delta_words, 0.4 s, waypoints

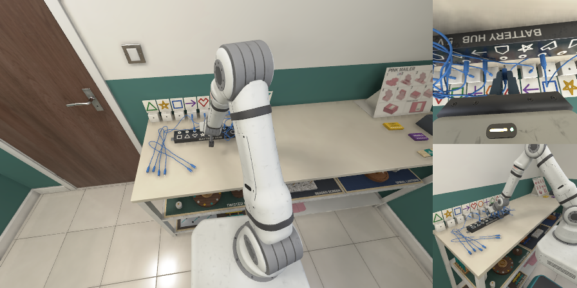R -38 607 656, -10 64 76, -99 0 -13, 10. Base. Camera 687, 0 76 65, 100 0 0

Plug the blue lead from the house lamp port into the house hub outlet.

R down 11 tipaway 0 close 10 B500500500
